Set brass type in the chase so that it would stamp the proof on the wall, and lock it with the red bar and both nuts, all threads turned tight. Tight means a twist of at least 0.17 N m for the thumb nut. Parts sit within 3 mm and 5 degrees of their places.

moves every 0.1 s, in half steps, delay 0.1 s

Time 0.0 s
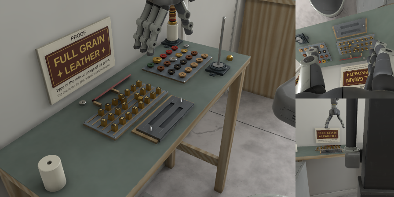C535 R511592459500600500423500437152t500408676i530590678m500590678r470590678e607501447

hold
Ri500503499r500503499
Ri500513494r500513494
Ri500520490r500520490
Ri500528483r500528483
Ri500521485r500521485
Ri500511491r500511491
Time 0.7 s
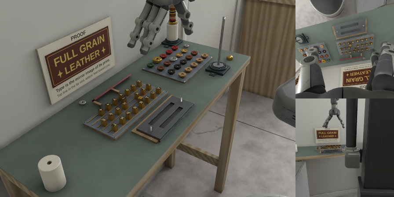C535 R511592459500600500423500437152t500407676i530619662m500590678r470619662e607501447

Ri500505496r500505496
hold
Ri500505496r500505496
R497504499500506500500i500505496r500505496
R490510498500514500500
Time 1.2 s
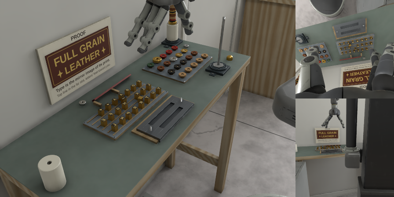C535 R511592459500600500421500438152t500407676i530622659m500590678r470622659e606501447

R479524496499528498500
R465540493497548499500
R455550491495560498500i500502498r500502498
R452552490490564498500
R453554492487566499500i500503497r500503497
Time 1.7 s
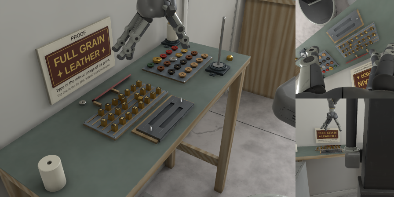C535 R501603457502600495402501479152t500407676i530622659m500590678r470622659e595506452

R453554492483566501500
R453552492480566504500
R456552493475566508500
R461548495474562511500
R468544496477554512500
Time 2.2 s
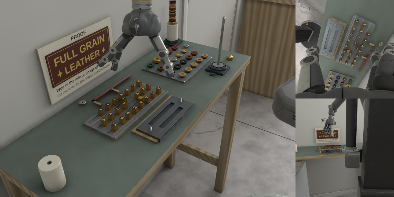C535 R488618454491597478408501540152t500407676i530622659m500590678r470622659e585513458

R477530497483538511500
R488516497491520508500
R496506500496508506500
R500504500
R500502500
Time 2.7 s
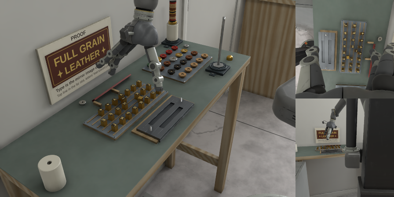C535 R485622453481594472418500557152t500407676i530622659m500590678r470622659e586513459

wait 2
R497502499t500505500i500502498m500495500r500502498
R494506496502500499500t500512500m500488500
R485514491507502495500t500511500m500489500
R477520488510502493500t500510499i500503497m500490499r500503497
R470526486513502495500t500508499m500490499
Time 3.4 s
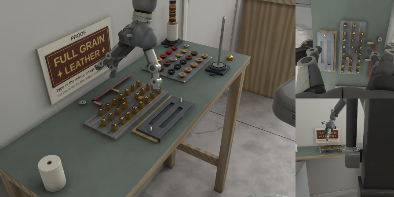C535 R483625452482595475418500557137t500419676i530621660m500578679r470621660e581515458

R470528485515502494500t500507500m500489500
R469528483517504493500t500506500m500488500
R469530483515504494500t500507500m500487500
R467530484515502494500t500507500m500488500
R468530485514502492500t500508499m500488500
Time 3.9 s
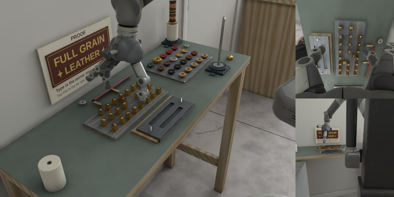C535 R474633448488599488420498559108t500429676i530621660m500560678r470621660e570522451

R469528483514502492500t500508499m500488500
R469528483515504494500t500509500m500488500
R472526486513504495500t500509500m500488500
R477522488509502496500t500510500m500488500
R484516494506500498500t500510500m500488500
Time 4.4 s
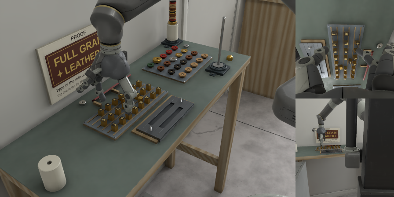C535 R466641444495600501421496561079t500440676i530621660m500543678r470621660e559532443

R492508497504500500500t500510500m500488500
R497506499t500512500m500488500
R500508500t500512500m500488500
R500508500t500512500m500495500
Rt500512500m500495500
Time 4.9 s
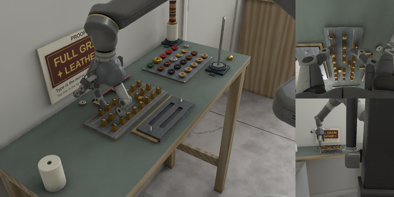C535 R464643443496600503421495561046t500456676i530621660m500525678r470621660e557533442

Rt500512500m500497500
Rt500512500m500497500
Rt500512500
Rt500503499i500503497m500494498r500503497
Rt500502500i500504496m500499500r500504496
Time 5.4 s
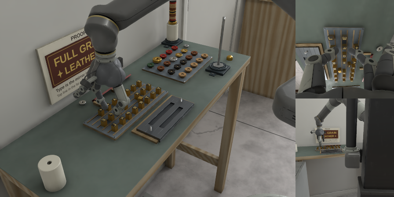C535 R464644443496600503421495561025t500472676i530621660m500521678r470621660e557533442

R500510500t500504499i500504497m500495499r500504497
R500524500500498500500t500513496i500501499m500484494r500501499
R501526502t500504500i500504497m500502500r500504497
R503520501m500507502
R502514499m500513505
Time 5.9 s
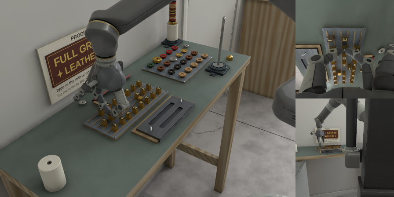C535 R464647443495600503421494560008t500479674i530624658m500511674r470624658e556535442

R502520499m500511505
R502518499m500507503
R502504499m500502500
hold
hold
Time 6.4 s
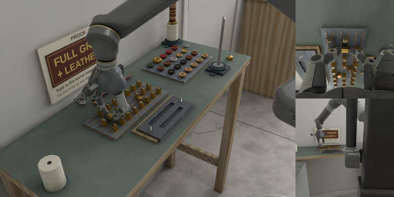C535 R464650443495600503421494560022t500478675i530624658m500523679r470624658e555536442

Rm500500501
Rt500499501m500500501
hold
Rt500505500m500500499
hold
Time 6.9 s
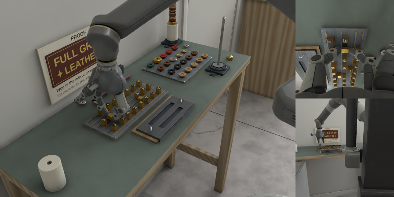C535 R464650443495600503421494560021t500477676i530624658m500522679r470624658e555536442

Rt500506500
Rt500501499m500495499
Rt500504498i500498501m500489497r500498501
Rt500507496i500494505m500483494r500494505
R501496502t500509496i500491507r500491507
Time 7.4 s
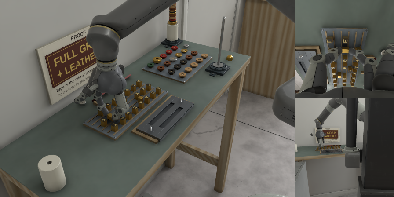C535 R464650443496600503421494560017t500480676i530621661m500520678r470621660e555536442

R500488500i500493506m500487496r500493506
R505478502t500503500m500497500
R514464503t500499501i500502498r500502498
R533462510501500502500t500500501i500503497m500500501r500503497
R557476517503498503500t500502500i500501499m500498500r500501499
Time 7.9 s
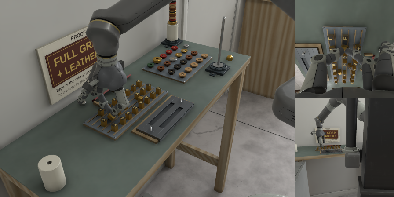C535 R466644444495600503421494560002t500486674i530612667m500511675r470612667e560530443

R578490526504498505500t500499502i500512490m500502503r500512490
R568496523t500501502m500501503
R533498512501500502500t500501502i500510492m500499502r500510492
Rt500504500m500495500
Rt500505500m500495500
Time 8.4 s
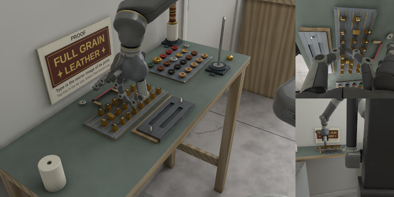C535 R480642448491599505420490559001t500487676i530624657m500511678r470624657e570521444

Rt500504499i500498501m500494498r500498502
Rt500507497i500495505m500489495r500495504
R498500501i500495504r500495504
R492500501t500500498i500499501m500497497r500498501
R478500505499500498500t500491500i500503498m500508500r500503497
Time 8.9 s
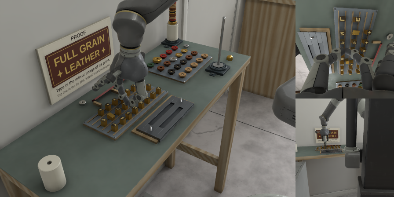C535 R479642448492600505420490560000t500490675i530620661m500508678r470620661e569521444

R459502511496500495500t500487500i500505496m500513500r500505496
R451504512495500493500t500489501m500512501
R463504509i500501499m500507501
R483502505
R496502502t500499500
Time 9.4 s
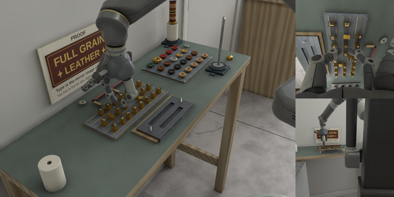C535 R470643450496600503420495560020t500477676i530625657m500521678r470625657e561529446

R500508500500500500500
R500508500
hold
hold
hold
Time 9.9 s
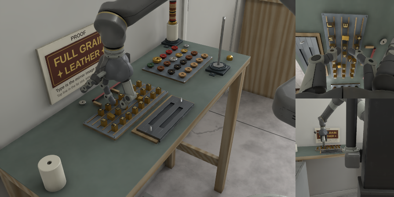C535 R470644450496600503420495560021t500477676i530625657m500521678r470625657e561530446

R500500500
R500504500500498500500
R499514503500496500500
R500522504500494500500
R499522503
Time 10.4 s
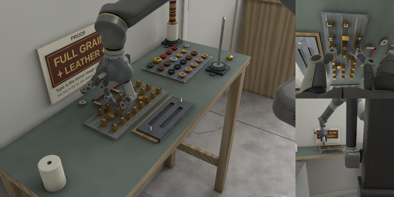C535 R470647451496600503418495557021t500477676i530625657m500521678r470625657e560531446

R500518500
R500512500
R500508500
R500506500
hold
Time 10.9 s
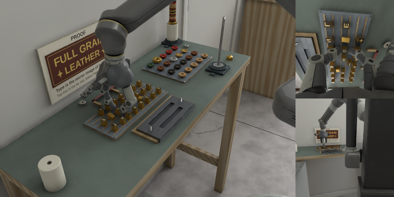C535 R469650451496600503418495557020t500477676i530625657m500520678r470625657e559532447

hold
Rm500499500
Rt500504500m500495500
hold
Rt500504500m500495500
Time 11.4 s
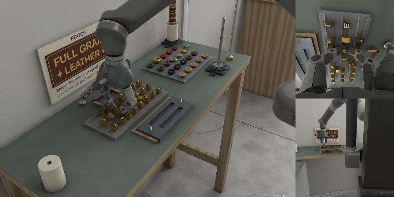C535 R470650451496600503418495557015t500479676i530625657m500517678r470625657e559532447

Rt500499500m500499500
Rt500503499i500498501m500494498r500499501
Rt500507497i500494505m500488495r500495504
Rt500510497i500493506m500485494r500492507
Ri500492506m500487494r500493506
R500494500t500510497i500492506m500486495r500492506
R500484500i500492506r500492506
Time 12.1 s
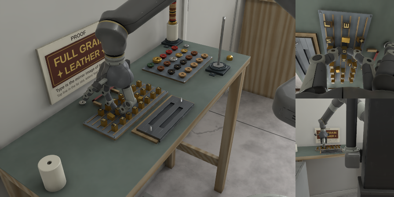C535 R470650451496600503418495557011t500481676i530616664m500515678r470618663e559532447

R503470497i500492505r500492506
R504462490501500502500t500509497i500492505m500486494r500492505
R511466469i500492505r500494504
R519478447503500503500i500492505r500497502
R525492431504500505500i500492504r500496502
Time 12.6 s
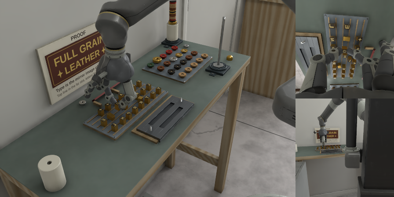C535 R471642446495600503418494557011t500481676i530604672m500515678r470606671e563527443

R527496421505500507500r500498501
R528498418505502507500i500496502
R529500416504502505500i500496501r500497501
R527500421502500506500
R523500432502500506500
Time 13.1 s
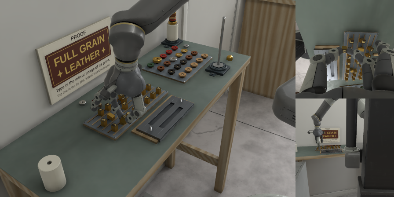C535 R479642425489599508419486557011t500481676i530595676m500515678r470602673e570520431

R518500451r500495502
R510500472
R504502490500500500500r500495502
R501506497
R502508499
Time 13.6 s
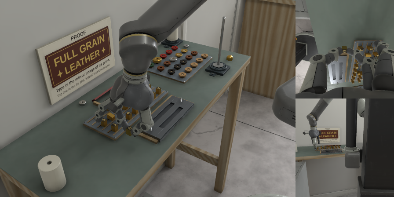C535 R482642415487599509420484557011t500481676i530594676m500515678r470596676e571519427

R500506500
R500502500
hold
hold
R500502500
R501524502
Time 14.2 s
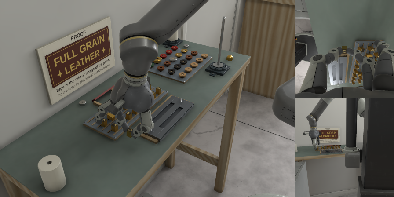C535 R482643415487599509420484557011t500481676i530594676m500515678r470595676e571519427

R501544502
R500540500
R500524500
R502512499
R502508499
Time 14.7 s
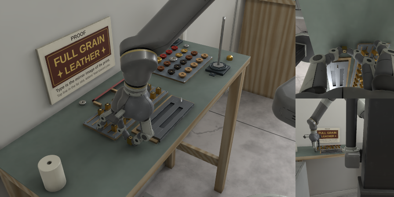C535 R482652415487599509420484557011t500481676i530594676m500515678r470595676e567523427

R500504500
hold
hold
Rt500507497m500489496
Rt500502499m500496499
Rt500499500m500501500
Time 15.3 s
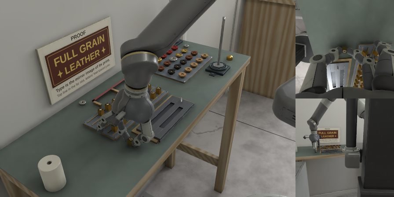C535 R482652415487599509420484557011t500481676i530594676m500515678r470595676e567523426

Rt500498500m500502500
Rt500497500m500503500
Rt500497500
Ri500504498m500503500r500504498
Rt500499500
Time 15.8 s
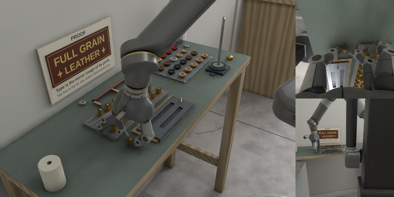C535 R482652415487599509420484557018t500478676i530594676m500519679r470595676e567523426

hold
R501492502i500511495r500512494
R501482502i500514492r500516491
R502476499i500519488r500516490
R500474500i500514491r500515489
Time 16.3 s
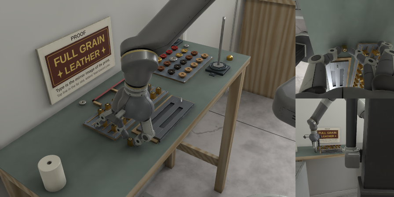C535 R482650415487599509420484557020t500477676i530608669m500521679r470610668e568521427

R493470505i500509494r500511491
R485470515499500498500i500507495r500508494
R468478531498500496500i500506495
R449488548495500493500r500502498
R434496559494500492500
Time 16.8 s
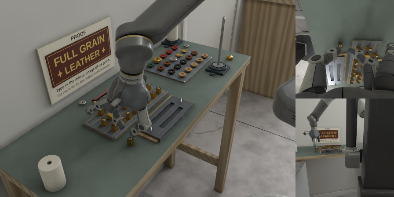C535 R477643420488599508419486557020t500477676i530623658m500521679r470624657e566523431

R430500565494500492500
R437500557495500493500
R447498549496500495500
R464496533
R482498519
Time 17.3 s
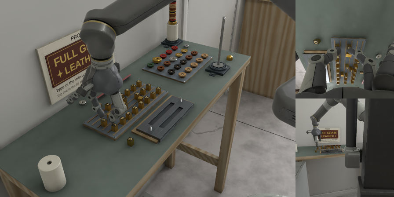C535 R460643435496600503419494558021t500477676i530625657m500521679r470624657e554536438

R493502505500500500500
R498506501
R500508500
hold
hold
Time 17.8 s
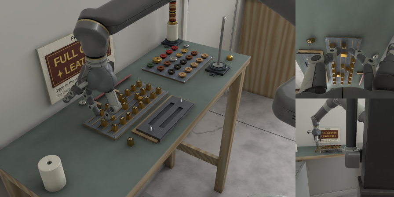C535 R459644436496600503418495558021t500477676i530625657m500521679r470624657e553538438

hold
hold
R503514501500502500500
R503528501500506500500
R501530502
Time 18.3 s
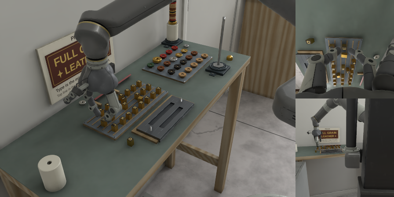C535 R459647436496600503420495559021t500477676i530625657m500521679r470624657e553539438

R500520500
R500512500
hold
R500502500
hold
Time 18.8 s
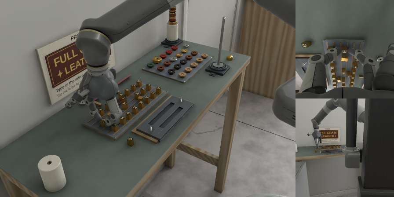C535 R459650436496600503420495560020t500477676i530625657m500521679r470624657e552540438

hold
Rt500501500m500497499
Rt500505500m500494499
Rm500494500
Rt500505500m500495500
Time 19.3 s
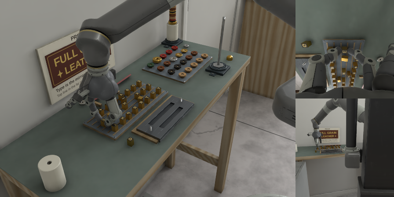C535 R459650436496600503420495560014t500480676i530625657m500517678r470624657e552540438

Rt500501499m500498499
Rt500504498i500496503m500493496r500497503
Rt500508496i500493506m500487494r500494505
Rt500509496i500493506m500486494r500493506
Rt500509497i500492506r500492506
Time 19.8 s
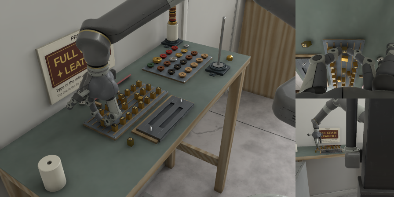C535 R459650436496600503420495560011t500481675i530619662m500516677r470620661e552540438

R502492499i500492506r500492506
R500482500i500492506r500492506
R497470503501500502500i500492505r500492505
R492462508502498504500i500492505r500492505
R477468516505498507500i500492505r500492505
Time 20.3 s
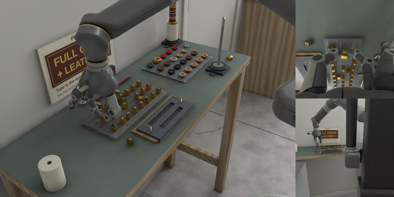C535 R458644437494600504420493559011t500481675i530607670m500516677r470608669e553538438

R459480526509496511500i500492505r500492505
R462494523509496511500i500493504r500492504
R478498516506498508500
R492502508r500495502
R497506503
